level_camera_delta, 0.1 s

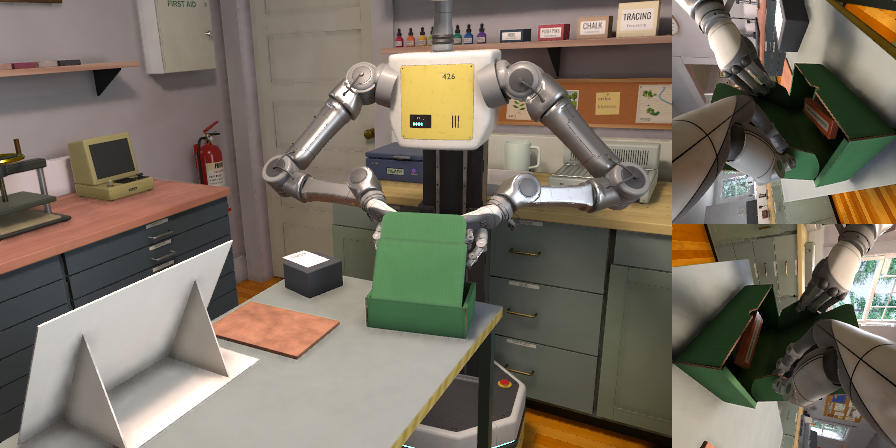R 92 497 1322, -31 64 -70, 89 -6 -45, 0, tips 18 44 132, 24 56 134, 6 58 134, -11 58 130. L 268 496 1252, -26 64 -73, 96 6 -29, 0, tips 17 -43 133, 18 -55 135, 7 -48 67, -11 -47 60. Base. Camera 637, -1 30 96, 100 5 0

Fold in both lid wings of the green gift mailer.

R500503501498500501500t500534481i496478489m500491495r500496498 L501505502498500500500t504465481i509540473m500500501r500500500 B500500500
